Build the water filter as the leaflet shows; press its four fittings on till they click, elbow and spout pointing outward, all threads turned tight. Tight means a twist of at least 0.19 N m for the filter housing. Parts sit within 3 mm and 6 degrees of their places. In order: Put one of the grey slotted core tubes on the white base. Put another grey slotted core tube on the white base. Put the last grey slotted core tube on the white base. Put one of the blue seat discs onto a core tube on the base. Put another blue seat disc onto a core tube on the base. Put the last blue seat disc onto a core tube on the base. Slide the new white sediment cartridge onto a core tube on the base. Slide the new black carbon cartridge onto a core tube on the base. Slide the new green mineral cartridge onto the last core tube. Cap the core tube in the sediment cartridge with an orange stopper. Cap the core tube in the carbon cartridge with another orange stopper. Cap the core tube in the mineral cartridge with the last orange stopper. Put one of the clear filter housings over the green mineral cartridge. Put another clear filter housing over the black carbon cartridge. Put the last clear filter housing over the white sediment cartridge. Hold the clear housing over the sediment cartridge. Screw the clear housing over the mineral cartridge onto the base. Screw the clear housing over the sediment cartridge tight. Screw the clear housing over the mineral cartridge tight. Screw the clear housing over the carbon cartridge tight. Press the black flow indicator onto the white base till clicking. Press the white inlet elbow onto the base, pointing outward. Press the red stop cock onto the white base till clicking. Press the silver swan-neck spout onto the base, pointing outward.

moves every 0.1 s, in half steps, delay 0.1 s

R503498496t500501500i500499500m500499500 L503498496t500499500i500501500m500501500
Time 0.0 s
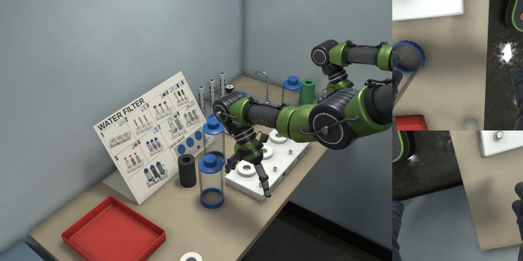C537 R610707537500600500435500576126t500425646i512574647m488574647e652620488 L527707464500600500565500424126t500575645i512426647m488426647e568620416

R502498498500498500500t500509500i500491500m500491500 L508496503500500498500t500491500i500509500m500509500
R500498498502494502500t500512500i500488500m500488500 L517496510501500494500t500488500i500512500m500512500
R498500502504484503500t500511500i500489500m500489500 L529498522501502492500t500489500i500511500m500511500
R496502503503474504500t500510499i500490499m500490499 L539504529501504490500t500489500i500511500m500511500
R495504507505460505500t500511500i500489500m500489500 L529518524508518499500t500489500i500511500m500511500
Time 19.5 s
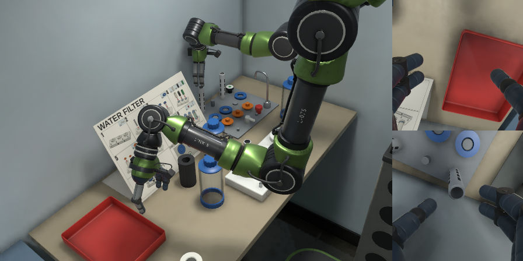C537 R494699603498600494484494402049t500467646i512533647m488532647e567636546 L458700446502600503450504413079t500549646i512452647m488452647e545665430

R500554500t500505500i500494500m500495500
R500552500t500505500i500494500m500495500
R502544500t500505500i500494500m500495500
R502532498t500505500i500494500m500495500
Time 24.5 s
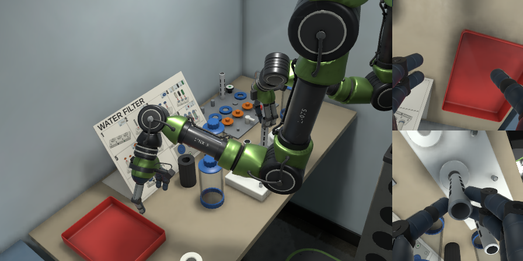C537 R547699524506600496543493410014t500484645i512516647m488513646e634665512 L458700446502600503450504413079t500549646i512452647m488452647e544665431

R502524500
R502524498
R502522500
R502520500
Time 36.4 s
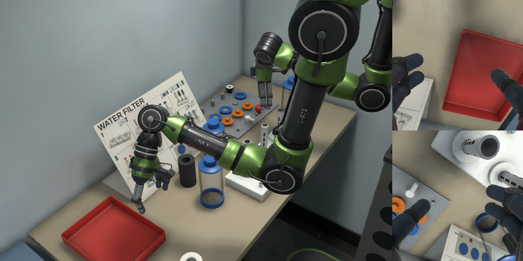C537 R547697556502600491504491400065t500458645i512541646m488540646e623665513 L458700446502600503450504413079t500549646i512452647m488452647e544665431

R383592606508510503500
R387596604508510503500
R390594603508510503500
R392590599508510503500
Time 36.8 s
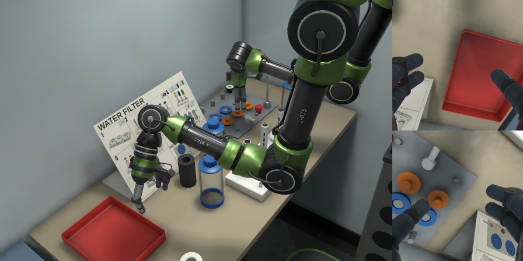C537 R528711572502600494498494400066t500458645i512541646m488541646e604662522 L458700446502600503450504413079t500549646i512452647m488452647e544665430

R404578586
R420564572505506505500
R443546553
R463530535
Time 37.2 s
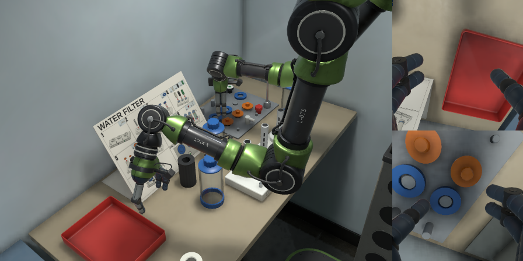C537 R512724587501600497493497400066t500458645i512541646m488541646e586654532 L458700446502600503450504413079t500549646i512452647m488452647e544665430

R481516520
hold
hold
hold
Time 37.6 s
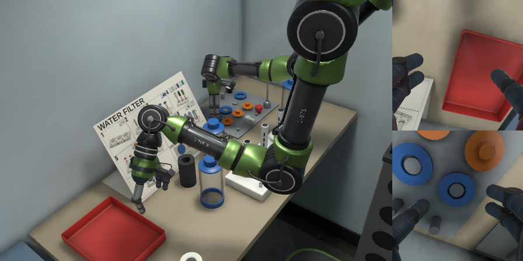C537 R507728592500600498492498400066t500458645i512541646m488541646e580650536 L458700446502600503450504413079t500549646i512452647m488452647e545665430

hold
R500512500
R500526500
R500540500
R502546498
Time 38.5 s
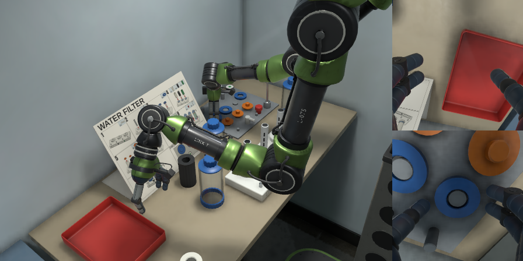C537 R506736592500600498492498400066t500458645i512541646m488541646e576647538 L458700446502600503450504413079t500549646i512452647m488452647e544665430

R504502499
hold
R504502501
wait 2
R504504499t500504500i500496500m500496500
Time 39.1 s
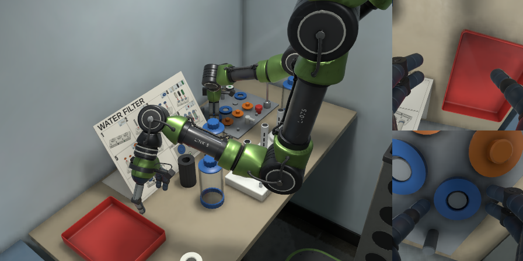C537 R506737592499600499492499400065t500458645i512541646m488541646e576647538 L458700446502600503450504413079t500549646i512452647m488452647e544665430

Rt500505500i500495500m500495500
R504504499i500495500m500495500
Rt500505500i500495500m500495500
Rt500505500i500495500m500495500
Ri500495500m500495500
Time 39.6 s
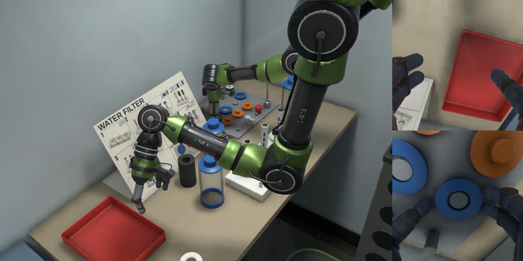C537 R506737592499600499492499400058t500460645i512536646m488536646e576646538 L458700446502600503450504413079t500549646i512452647m488452647e544665430

Rt500500501i500495500m500495500
Ri500495500m500495500
Rt500501500i500500501m500499500
Rt500505500i500498500m500498500
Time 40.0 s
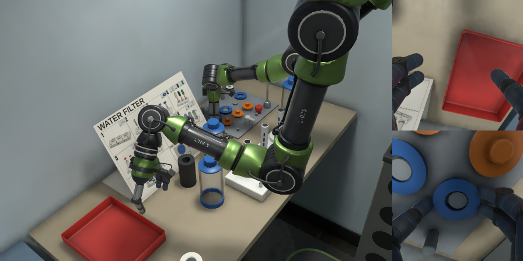C537 R506737592499600499492499400053t500461645i512532647m488531647e576647538 L458700446502600504450504413079t500549646i512452647m488452647e544665430

Rt500508499i500496499m500496499
Rt500510499i500494499m500494499
hold
Rt500509499i500492499m500492499
R504502499
R504492499
R504476499
R504450499
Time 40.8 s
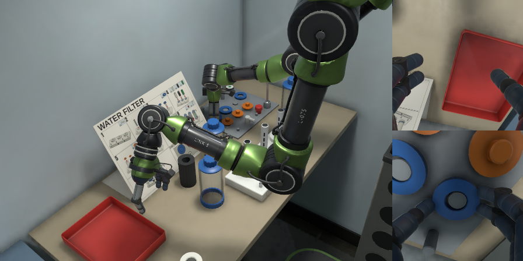C537 R506737592500600498493498400048t500464645i512531647m488529647e576647538 L458700446502600503450504413079t500549646i512452647m488452647e544665430

R505426491
R513412465500494500500
R521408432500486500500
R532412397500476500500
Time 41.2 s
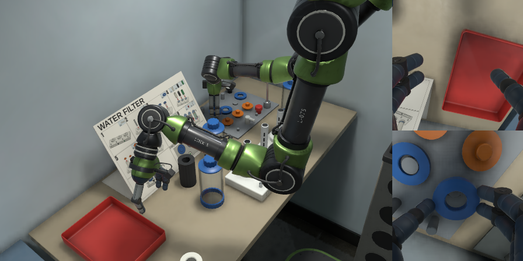C537 R507726590499600498494498400048t500464645i512531647m488529647e581650535 L458700446502600503450504413079t500549646i512452647m488452647e545665430

R541416370500470500500
R547420355500466500500
R550422347500464498500
R551424345500462498500
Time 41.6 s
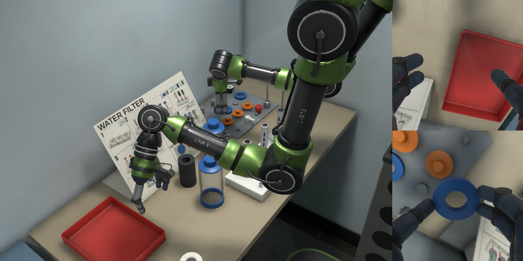C537 R513713570499600499509499400048t500464645i512531647m488529647e594659524 L458700446502600503450504413079t500549646i512452647m488452647e544665430

R551426343500462498500
R551428343498462500500
R551430341498460500500
R547434339498460500500
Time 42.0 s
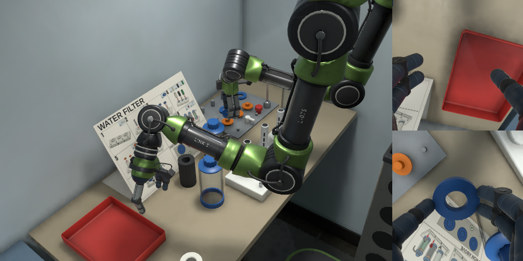C537 R520701546500600500529500404048t500464645i512531647m488529647e607663516 L458700446502600503450504413079t500549646i512452647m488452647e544665430

R546442337498458500500
R539454340496458499500
R536470347496460497500
R530490367498464498500
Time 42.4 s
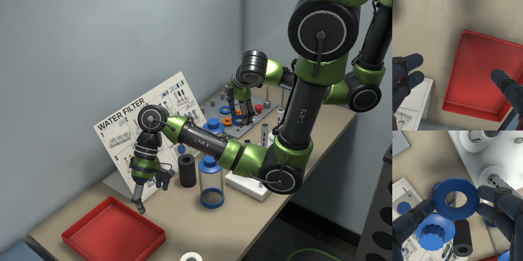C537 R526693522500600499549500413048t500464645i512531647m488529647e616665511 L458700446502600503450504413079t500549646i512452647m488452647e544665431

R525506388500468498500
R517514417500476500500
R511516445500482500500
R508512469
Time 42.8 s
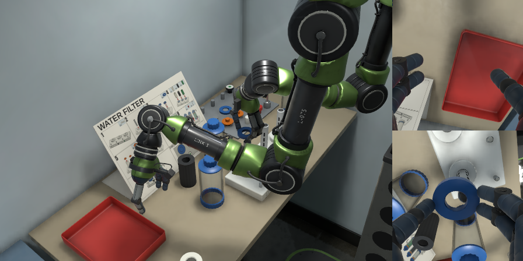C537 R529693505500600500563500422048t500464645i512531647m488529647e619665510 L458700446502600503450504413079t500549646i512452647m488452647e544665431

hold
hold
hold
hold
R504508501
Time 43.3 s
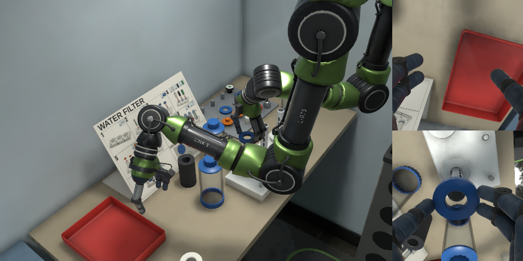C537 R530694502501600500565499424048t500464645i512531647m488529647e620665510 L458700446502600503450504413079t500549646i512452647m488452647e544665431

R504518499
R506526499
R504532499
R504550501
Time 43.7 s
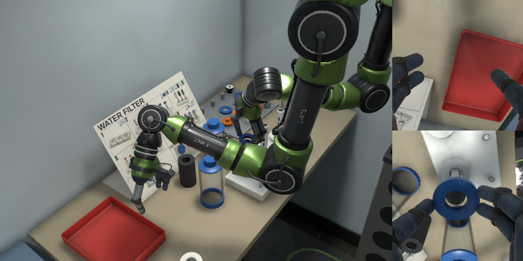C537 R530697502501600500565499424048t500464645i512531647m488529647e621665510 L458700446502600503450504413079t500549646i512452647m488452647e544665431

R502570500
R502590500
R502598500
R504594501
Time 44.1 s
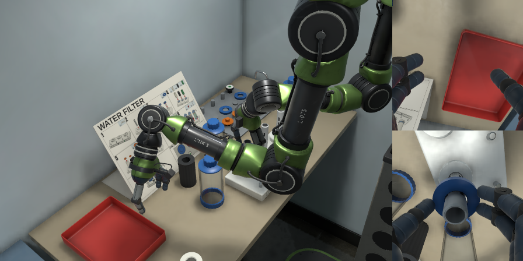C537 R530708502501600500565499424048t500464645i512531647m488529647e623665511 L458700446502600503450504413079t500549646i512452647m488452647e544665431

R504582501
R504562501
R502544500
R502524500
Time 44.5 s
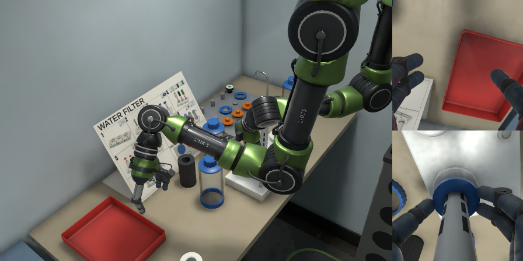C537 R530721502501600500565499424048t500464645i512531647m488529647e625665511 L458700446502600503450504413079t500549646i512452647m488452647e544665431

R502512500
hold
hold
hold
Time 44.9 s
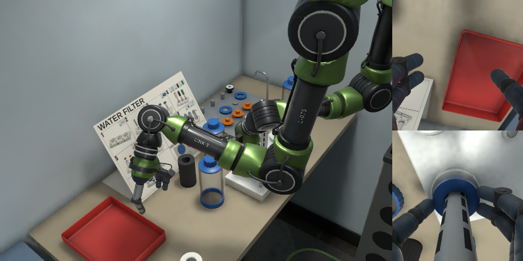C537 R530723502501600500565499424048t500464645i512531647m488529647e625665511 L458700446502600503450504413079t500549646i512452647m488452647e544665431

hold
hold
hold
R504498501
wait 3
Rt500507499i500495499m500495499
R502498500t500502500i500498500m500498500
R502496500t500499500i500501500m500501500
R502492500t500498500i500502500m500502500
R502482500t500497500i500503500m500503500
R504470501t500496500i500504500m500504500
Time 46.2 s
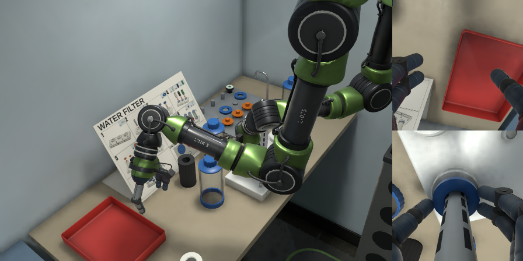C537 R530723502501600500565499424052t500463645i512532647m488531647e625665511 L458700446502600503450504413079t500549646i512452647m488452647e544665431

R507458505t500494500i500508500m500510500
R515450510500496500500t500497500
R533436526500492500500
R551420545502486500500
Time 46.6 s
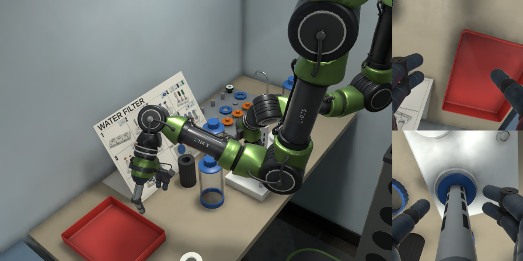C537 R531717503501600499565499424064t500458645i512539647m488539647e626665512 L458700446502600503450504413079t500549646i512452647m488452647e544665431

R566402569502484500500
R575390589502484500500
R567392606502490500500
R551406618504500501500
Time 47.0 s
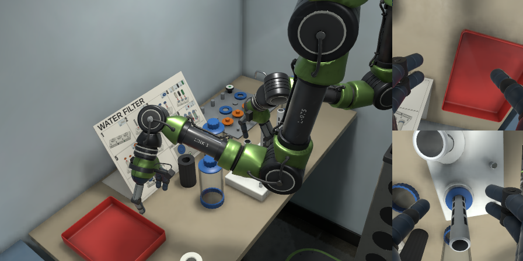C537 R539704512500600500571500429066t500458645i512540647m488541647e635665513 L458700446502600504450504413079t500549646i512452647m488452647e544665431

R517438629504514501500
R484472635504530501500
R451512641502544500500
R429542644502556500500
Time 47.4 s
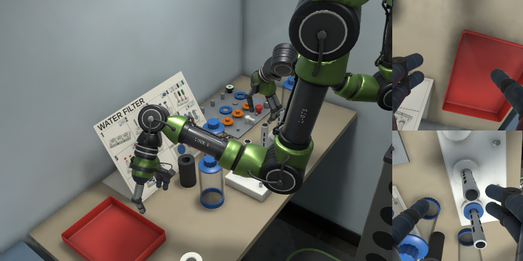C537 R544692531500600501568501427066t500458645i512540647m488541647e637665511 L458700446502600503450504413079t500549646i512452647m488452647e544665431

R417566644502564502500
R413578642502566502500
R420584645502566502500
R432586648500564500500
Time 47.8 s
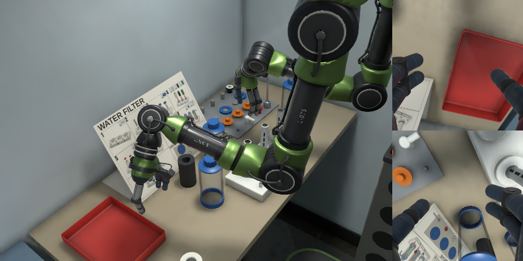C537 R533700553500600500542500409066t500458645i512540647m488541647e621665513 L458700446502600503450504413079t500549646i512452647m488452647e544665431

R447586656500562500500
R461582660498560500500
R473578660498556500500
R482572655500552502500
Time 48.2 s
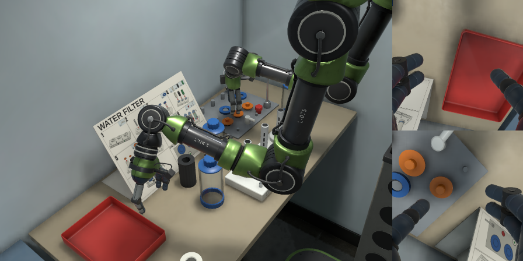C537 R523713576501600499510499401066t500458645i512540647m488541647e603662522 L458700446502600503450504413079t500549646i512452647m488452647e544665430

R486564635500546502500
R487554613502540502500
R489540581502530502500
R491526555502520502500
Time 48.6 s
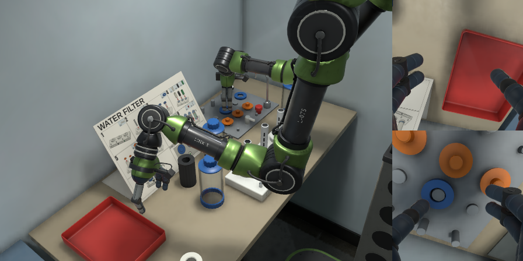C537 R520724598500600497484497401066t500458645i512540647m488541647e589655535 L458700446502600503450504413079t500549646i512452647m488452647e544665430

R496514530
hold
hold
R502500500500502500500
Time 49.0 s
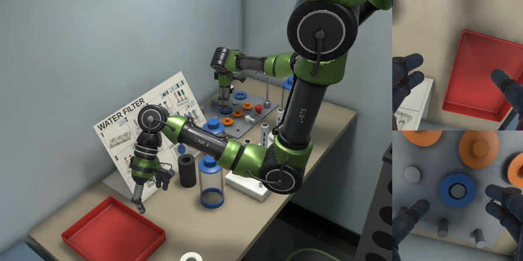C537 R519728605499600498476498403066t500458645i512540647m488541647e584650541 L458700446502600503450504413079t500549646i512452647m488452647e545665430

hold
hold
hold
R500510498
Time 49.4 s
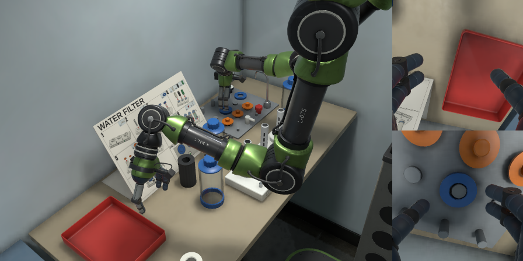C537 R519728605499600498475498403066t500458645i512540647m488541647e584650541 L458700446502600503450504413079t500549646i512452647m488452647e544665430

R498524498
R498540498
R498546498
R500540498
